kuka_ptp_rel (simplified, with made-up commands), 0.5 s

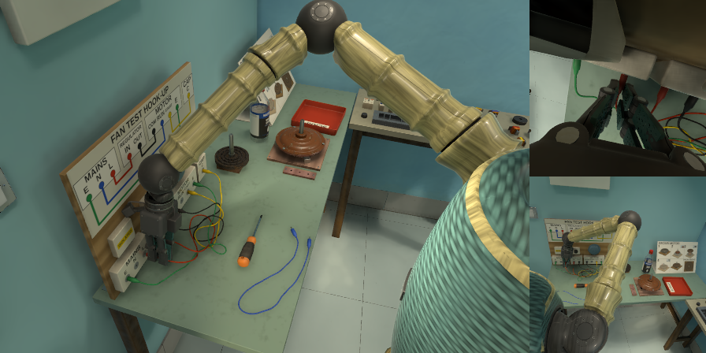R joints 113 16 53 98 -64 -49 54, 738 78 67, 2 18 -98, 20 -96 -18, 9. Torso joints 529. Camera 234 492 835, 36 -67 -65, -87 -49 2

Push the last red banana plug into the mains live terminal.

PTP_REL {A1 -0.62, A2 -0.82, A3 0.15, A4 -2.33, A5 0.01, A6 -0.41, A7 -0.59}
GRIP(0.0)
SET_torso({t1 -1.0})
